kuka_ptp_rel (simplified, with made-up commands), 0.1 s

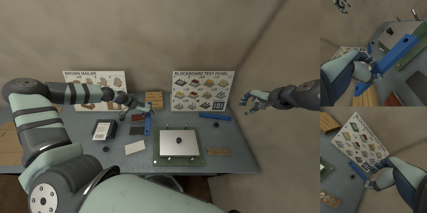R joints 157 50 44 120 56 -9 -33, 475 -234 346, -1 0 -100, 98 18 -1, 33, tips 13 16 105, 20 62 105, 5 62 106, -8 34 55. L joints 122 60 30 113 10 -22 -107, 441 195 137, 6 -18 -98, -29 94 -19, 25, tips 11 -20 104, 19 -58 105, 6 -58 105, -8 -37 46. Torso joints 821. Base. Head 17 53. Camera 126 23 696, 58 18 -80, 29 -96 0

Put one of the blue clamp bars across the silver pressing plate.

R: PTP_REL {A1 -0.05, A2 -0.04, A3 0.00, A4 -0.06, A5 -0.03, A6 0.00, A7 -0.02}
R: GRIP(33.8)
L: PTP_REL {A1 0.10, A2 -0.98, A3 0.72, A4 3.08, A5 -0.24, A6 3.26, A7 1.88}
L: GRIP(10.0)
